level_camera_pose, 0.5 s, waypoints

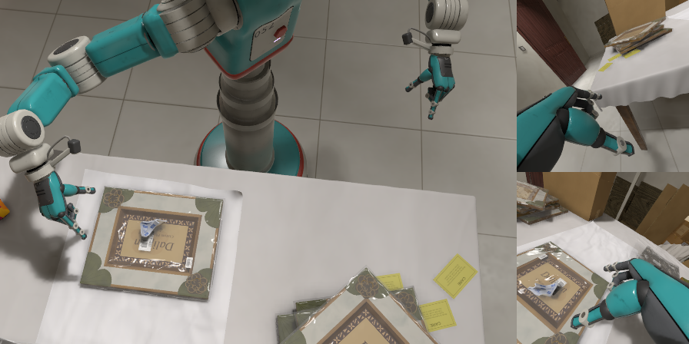R -281 732 242, 50 86 -3, -4 -1 -100, 47, tips 10 -8 81, 10 69 82, 4 29 49, -6 27 43, -14 26 39. L 307 782 481, -37 87 -33, -39 17 91, 46, tips 10 7 81, 10 -69 82, 4 -29 50, -7 -26 44, -14 -25 40. Camera 849, 0 92 39, 100 0 0
R430683310550586497496499400047t500500500i500500500m500500500r500500500l500500500 L577696370463587467461517591046t500500500i500500500m500500500r500500500l500500500

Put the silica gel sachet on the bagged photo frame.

R429683311550587497496499400047 L577696370462586468462517591046i500499500
